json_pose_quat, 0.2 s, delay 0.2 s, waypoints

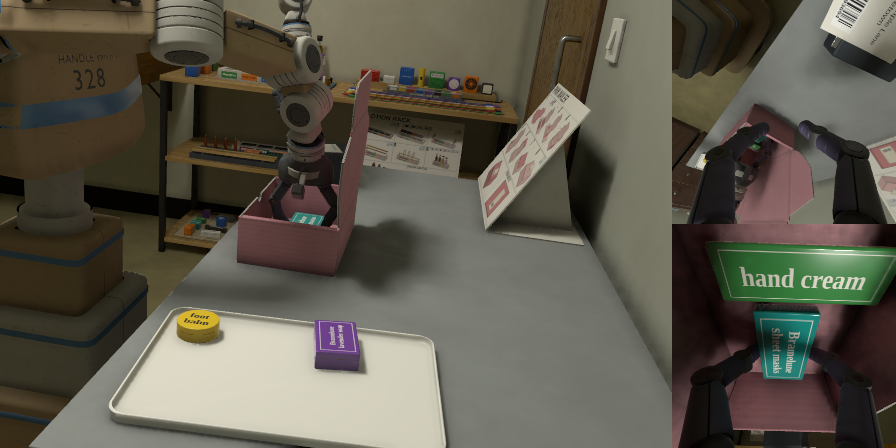R 450 43 804, 0 34 -94, -100 0 0, 52, tips 0 -34 146, 0 35 146. L 384 258 950, 17 -31 -94, 72 69 -9, 33, tips 0 25 146, 0 -25 147. Base. Camera 641 -1088 1212, -11 94 -33, 98 15 10
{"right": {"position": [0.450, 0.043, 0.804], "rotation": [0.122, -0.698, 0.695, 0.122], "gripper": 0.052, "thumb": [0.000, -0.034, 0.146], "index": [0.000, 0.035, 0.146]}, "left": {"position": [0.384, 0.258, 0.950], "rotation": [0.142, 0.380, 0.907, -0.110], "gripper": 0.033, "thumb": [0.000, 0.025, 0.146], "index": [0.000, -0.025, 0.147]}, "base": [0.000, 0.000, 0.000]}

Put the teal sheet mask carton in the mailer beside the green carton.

{"right": {"position": [0.450, 0.043, 0.800], "rotation": [0.124, -0.695, 0.698, 0.123], "gripper": 0.056, "thumb": [0.000, -0.036, 0.146], "index": [0.000, 0.038, 0.146]}, "left": {"position": [0.384, 0.259, 0.950], "rotation": [0.142, 0.380, 0.907, -0.109], "gripper": 0.034, "thumb": [0.000, 0.026, 0.146], "index": [0.000, -0.025, 0.146]}, "base": [0.001, 0.000, 0.000]}
